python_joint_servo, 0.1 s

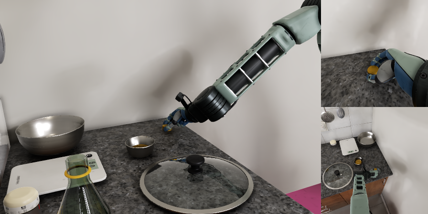R joints -77 22 1 109 99 -52 -2, 549 548 23, 39 62 -68, 88 -48 7, 26, tips 13 21 104, 20 59 105, 5 60 105, -8 33 50, -18 33 45. Camera -323 904 368, 90 -34 -28, -37 -93 -4
arm.servo_j([-1.340, 0.392, 0.020, 1.898, 1.723, -0.913, -0.027])
arm.gripper.move(0.026)
arm.move_thumb(0.013, 0.021, 0.104)
arm.move_index(0.020, 0.059, 0.105)
arm.move_middle(0.005, 0.060, 0.105)
arm.move_ring(-0.008, 0.033, 0.050)
arm.move_little(-0.018, 0.033, 0.045)

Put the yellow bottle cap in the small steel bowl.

arm.servo_j([-1.337, 0.366, 0.036, 1.866, 1.764, -0.923, -0.090])
arm.gripper.move(0.011)
arm.move_thumb(0.013, 0.027, 0.102)
arm.move_index(0.020, 0.057, 0.105)
arm.move_middle(0.005, 0.056, 0.104)
arm.move_ring(-0.008, 0.034, 0.049)
arm.move_little(-0.017, 0.034, 0.044)
